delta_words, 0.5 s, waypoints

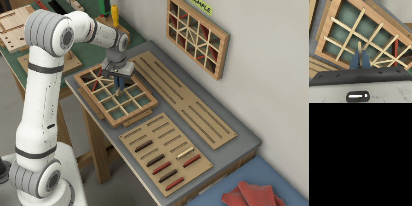R -130 996 962, 0 100 -1, -95 0 30, 7. Camera 1049, 0 75 66, 100 0 0

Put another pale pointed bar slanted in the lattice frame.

R left 26 down 13 away 28 ccw 7 close 7
